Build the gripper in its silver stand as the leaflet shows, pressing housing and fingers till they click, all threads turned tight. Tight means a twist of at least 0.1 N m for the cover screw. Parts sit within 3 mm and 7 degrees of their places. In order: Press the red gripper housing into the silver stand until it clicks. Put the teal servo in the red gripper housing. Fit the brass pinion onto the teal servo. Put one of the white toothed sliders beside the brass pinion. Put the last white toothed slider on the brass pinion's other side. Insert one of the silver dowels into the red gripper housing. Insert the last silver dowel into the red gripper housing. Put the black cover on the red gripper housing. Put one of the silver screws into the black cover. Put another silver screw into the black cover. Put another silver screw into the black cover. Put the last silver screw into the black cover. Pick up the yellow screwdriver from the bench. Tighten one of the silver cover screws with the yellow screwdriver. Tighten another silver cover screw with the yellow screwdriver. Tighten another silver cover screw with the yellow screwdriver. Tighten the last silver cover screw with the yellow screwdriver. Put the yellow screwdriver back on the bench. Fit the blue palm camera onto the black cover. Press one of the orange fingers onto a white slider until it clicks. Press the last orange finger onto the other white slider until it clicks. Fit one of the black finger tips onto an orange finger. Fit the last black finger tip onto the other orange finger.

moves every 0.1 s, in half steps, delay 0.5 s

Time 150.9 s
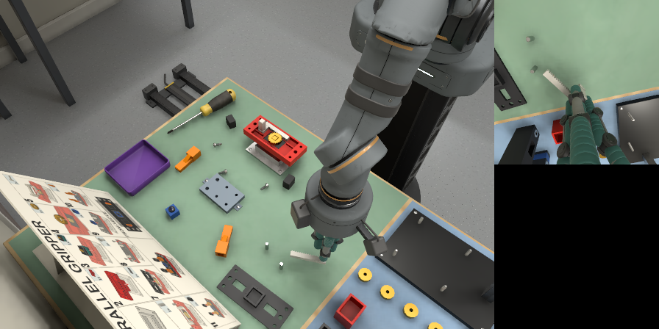C554 R529682332501600497522502597014e548559359

R472476603498528490500
R471478606500526489500
R472480603501520491500
R477492588502512495500
R482504566501506497500
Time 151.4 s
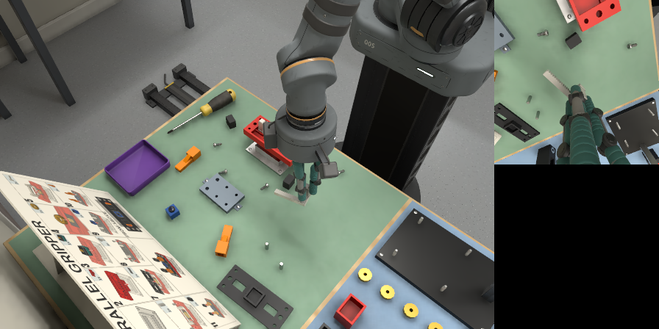C554 R521675360508599491548504588014e539549380

R490512537e480512519
R495516513
hold
hold
hold
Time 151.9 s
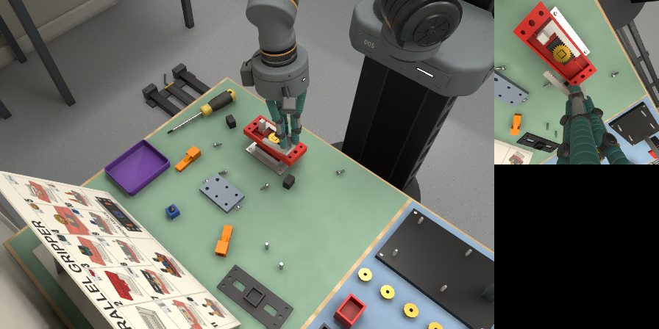C554 R514670386512598487565502576014e532545399

R500500500
hold
R500504500
R502508499503500501500
R500508500e504508494
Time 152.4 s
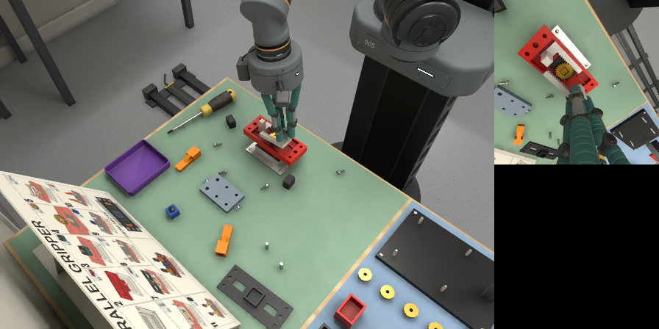C554 R513672391513598487565501576014e528547402

R501508497e508508494
hold
R500504500
R497504499
R497502497
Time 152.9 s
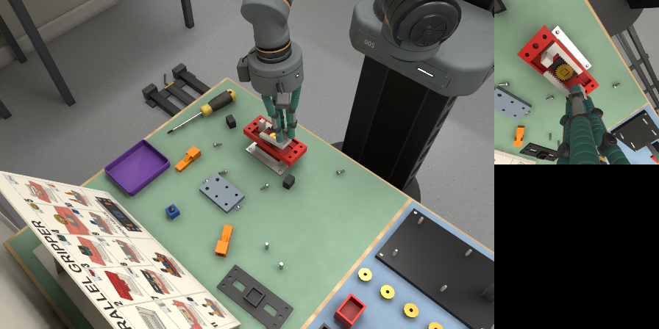C554 R513673391513599488565501576014e528547401

R497502497
R499506498
R501510497504500505500
R503512497508500509500
R505512496512500512500
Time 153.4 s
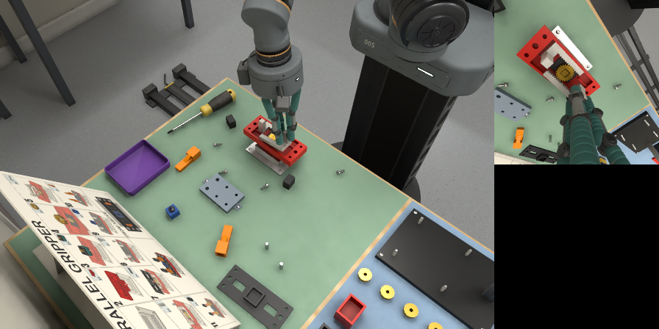C554 R513675391513599489565500576014e528549400

R505510496512500512500
R503510497512500512500e527504476
R503508497509498511500
R503506497
R501506497
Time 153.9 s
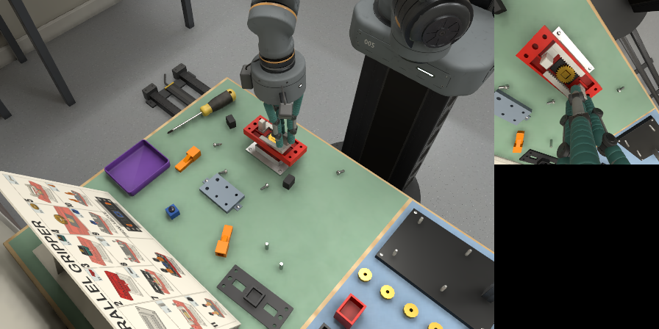C554 R513677390508599493566500575014e529549398

R498504501500500500500
hold
hold
R498502501
R498500501500500500510
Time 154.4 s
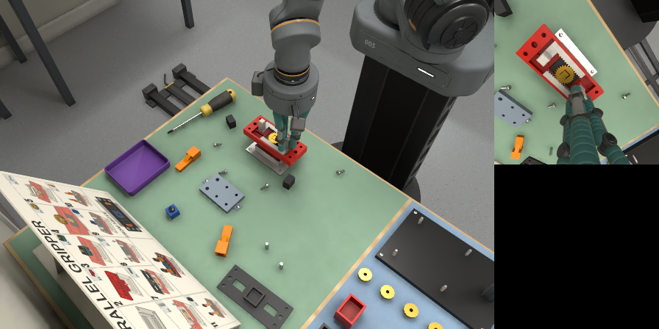C554 R514679389500600500565500576014e534550393

hold
hold
hold
hold
hold
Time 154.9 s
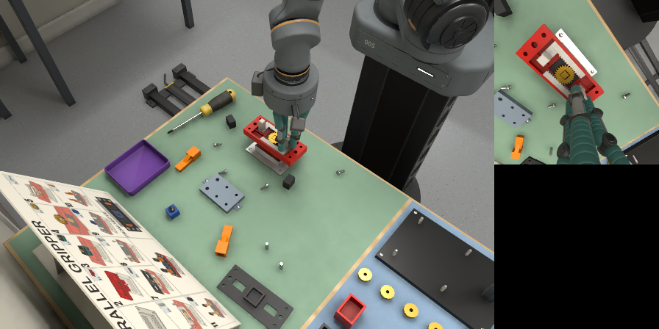C554 R514679389500600500565500576014e534550393

R500486500
R498472496
R495460474500502500500
R490460446500504500500
R485484417500508500500
R480512402500514500497
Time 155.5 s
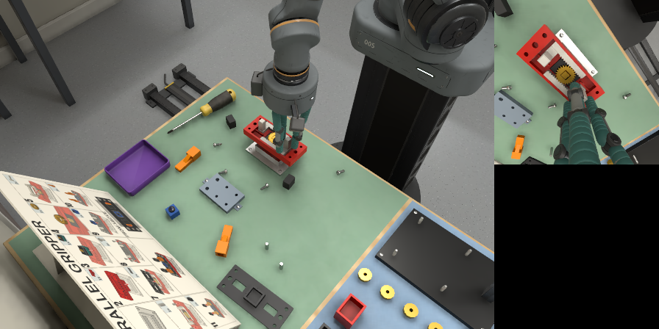C554 R514679389500600500565500576024e534550393

R479530394499518498500
R478534392499520498500
R479534394498520501500
R480534396496520502500
R481532399496518502500
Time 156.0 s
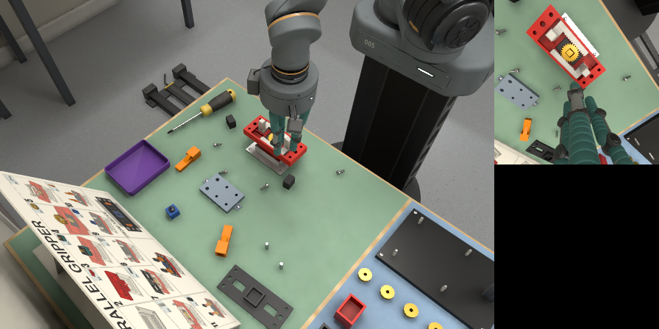C554 R512671379499600500568500574024e541547389

R482530407496514502500
R486524432496508502500
R491514458
R494506481
hold
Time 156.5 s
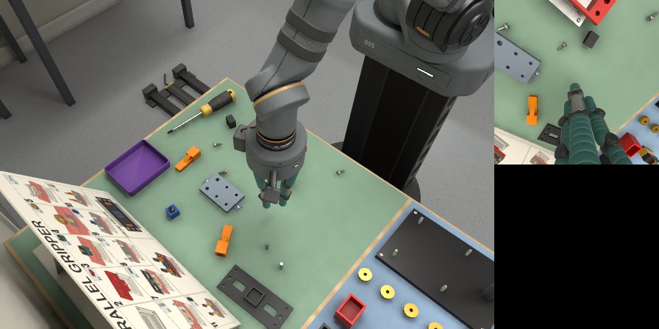C554 R506679351500600501580499560021e535559371

hold
hold
R498512501500502500500
R496526502
R496536502
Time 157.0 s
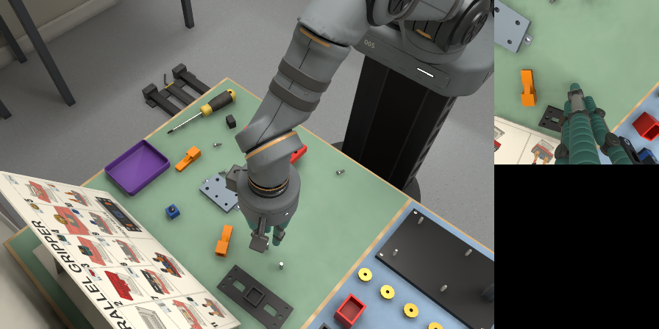C554 R503684336500600501584500555021e533567362

R498538501
R500528500
R500516500
R500506500
hold
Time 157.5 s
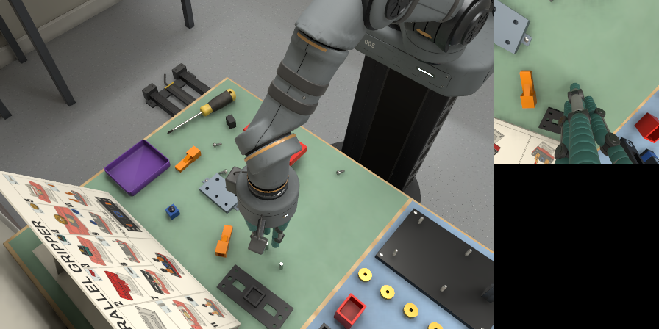C554 R503687336500600500584500554021e532569361

hold
R500500500500500500478
hold
hold
hold
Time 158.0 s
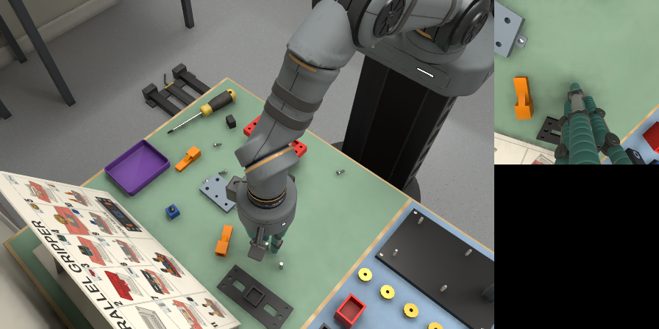C554 R503693336500600500584500554021e530573360

hold
hold
hold
hold
hold
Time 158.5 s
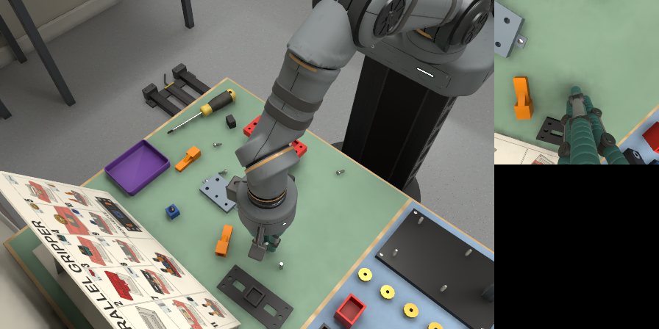C554 R503693336500600500584500554007e530573360

hold
R502486504
R504470516
R515460546500504500500e523460534
R526458576500508500500
R534462594502514499500
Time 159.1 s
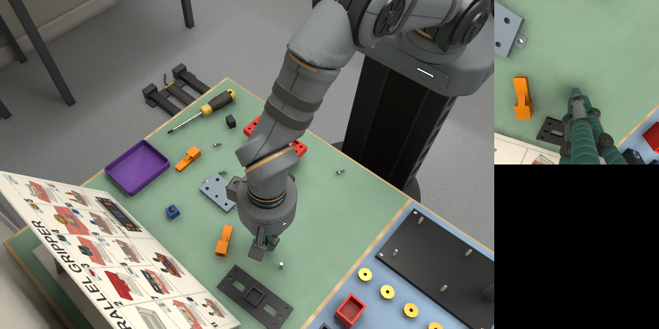C554 R503693336500600500584500554006e530573360

R534466601504518498500
R534468601503518497500
R535468603503518497500
R535470603502520499500
R534474601502518499500
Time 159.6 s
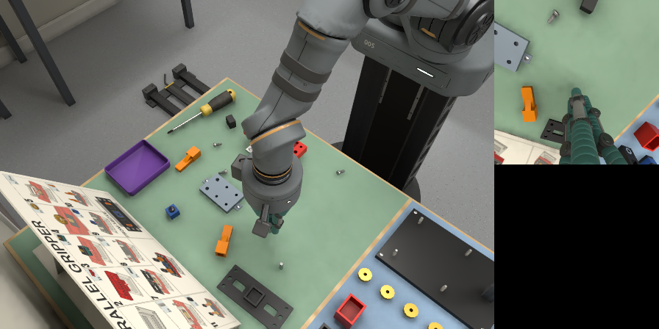C554 R505686345499600499586501552006e534565367

R529484588504512498500
R523496570
R513510540504502498500
R504516516
R501512502
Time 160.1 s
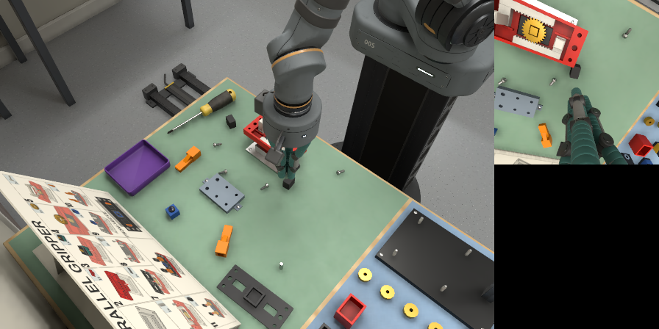C554 R514677372499600499593501536006e541551384

hold
R500500500
hold
hold
R498504501
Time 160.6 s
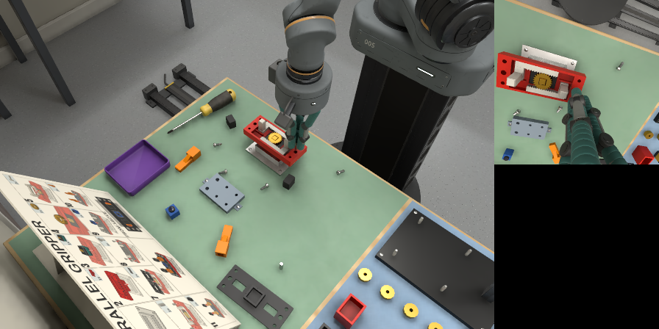C554 R519676387500600500595500531006e542548392

R498506501
R498508501
R500508500
R500506500
R500506500
